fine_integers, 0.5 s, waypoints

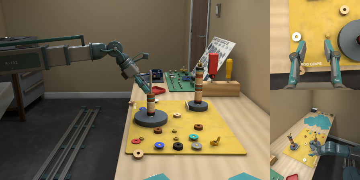R 773 -107 101, 57 -20 -80, -34 -94 0, 42. Base. Camera 448 -1092 424, 25 92 -30, 96 -27 -3
77321,-10710,10137,28362,-5029,9552,4167,0,0,0

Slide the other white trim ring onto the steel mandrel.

82341,-5574,6811,28409,-4981,9430,4165,6,24,0
